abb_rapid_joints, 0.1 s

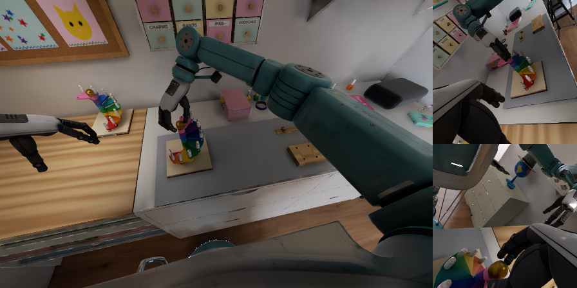R joints 90 3 -76 51 113 -88 -75, 500 32 198, 0 0 -100, -55 83 0, 34, tips 15 22 124, 24 71 125, 6 71 125. L joints 72 81 -56 118 104 -66 -20, 416 304 231, 0 0 -100, -58 82 0, 96, tips 15 12 123, 21 -106 124, 4 -106 125. Torso joints 338. Base. Head -12 52. Camera 131 -15 537, 60 -13 -79, -21 -98 0
T_ROB_R: MoveAbsJ [90.5,3.2,-76.3,51.5,113.0,-87.6,-75.3], vmax, fine, tool0;
T_ROB_R: g_MoveTo 33.8;
T_ROB_R: Set_thumb [15.5,22.1,124.0];
T_ROB_R: Set_index [23.8,70.9,125.3];
T_ROB_R: Set_middle [6.1,70.9,125.2];
T_ROB_L: MoveAbsJ [72.0,80.8,-56.0,117.6,103.7,-65.9,-20.5], vmax, fine, tool0;
T_ROB_L: g_MoveTo 96.0;
T_ROB_L: Set_thumb [15.2,12.0,123.1];
T_ROB_L: Set_index [21.2,-105.7,124.2];
T_ROB_L: Set_middle [4.1,-106.2,125.3];
Set_torso [337.7];
Set_base [0.0,0.0,0.0];
Set_head [-12.0,51.9];

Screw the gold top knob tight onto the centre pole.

T_ROB_R: MoveAbsJ [90.4,3.6,-76.2,51.7,113.0,-87.3,-74.9], vmax, fine, tool0;
T_ROB_R: g_MoveTo 25.8;
T_ROB_R: Set_thumb [15.4,25.5,124.0];
T_ROB_R: Set_index [23.8,66.8,125.3];
T_ROB_R: Set_middle [6.1,65.9,125.2];
T_ROB_L: MoveAbsJ [72.0,80.8,-56.0,117.6,103.8,-65.8,-20.5], vmax, fine, tool0;
Set_base [0.1,0.2,0.0];
Set_head [-11.9,51.9];
